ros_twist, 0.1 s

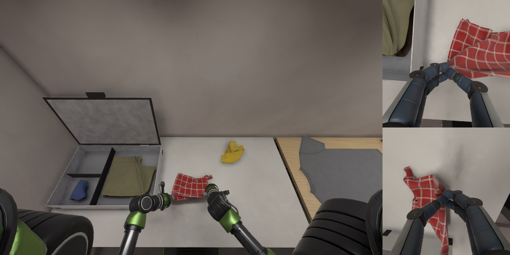R 299 -104 133, 9 0 -100, -98 -15 -9, 0, tips 0 -6 146, 12 4 148, -12 5 148. L 298 138 134, 34 1 -94, 0 -100 -1, 0, tips 0 8 145, 12 -3 146, -12 -3 146. Base. Head 0 52. Camera 105 0 1012, 62 0 -79, 0 -100 0

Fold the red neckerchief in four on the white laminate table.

right_twist: {linear: {x: 0.070, y: -0.029, z: 0.138}, angular: {x: 0.01, y: -0.02, z: -0.26}}
right_gripper: {position: 0.000}
right_thumb: {thumb_x: 0.000, thumb_y: 0.000, thumb_z: 0.000}
right_index: {index_x: 0.000, index_y: 0.000, index_z: 0.000}
right_middle: {middle_x: 0.000, middle_y: 0.000, middle_z: 0.000}
left_twist: {linear: {x: 0.073, y: -0.024, z: 0.127}, angular: {x: 0.02, y: -0.20, z: 0.00}}
left_gripper: {position: 0.000}
left_thumb: {thumb_x: 0.000, thumb_y: 0.000, thumb_z: 0.000}
left_index: {index_x: 0.000, index_y: 0.000, index_z: 0.000}
left_middle: {middle_x: 0.000, middle_y: 0.000, middle_z: 0.000}
cmd_vel: {linear: {x: 0.000, y: 0.000}, angular: {z: 0.00}}
head: {pan: 0.00, tilt: 0.00}
